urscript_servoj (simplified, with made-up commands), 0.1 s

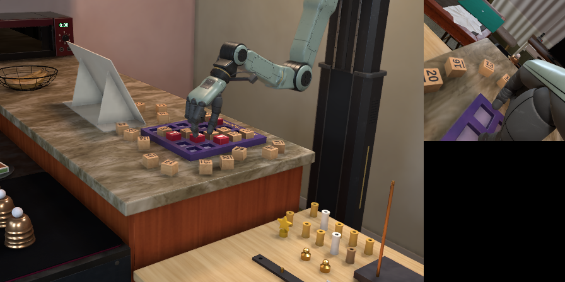R joints -5 15 100 1 -74 -6, 682 73 77, 8 -3 -100, 98 17 8, 26, tips 19 25 149, 19 88 150, 8 52 89, -13 49 79. Torso joints 805. Base. Camera 1623 1278 585, -59 -73 -33, -78 62 4
servoj([-0.0869, 0.2633, 1.7529, 0.0194, -1.2909, -0.0980])
rq_move(197)
set_thumb([0.019, 0.025, 0.149])
set_index([0.019, 0.088, 0.150])
set_middle([0.008, 0.052, 0.089])
set_ring([-0.013, 0.049, 0.079])
set_torso([0.805])
set_base([0.000, 0.000, 0.0000])

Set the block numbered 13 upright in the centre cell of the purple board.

servoj([-0.0901, 0.3938, 1.5371, 0.0878, -1.2019, -0.1688])
set_index([0.019, 0.088, 0.149])
set_middle([0.007, 0.053, 0.090])
set_ring([-0.013, 0.049, 0.080])
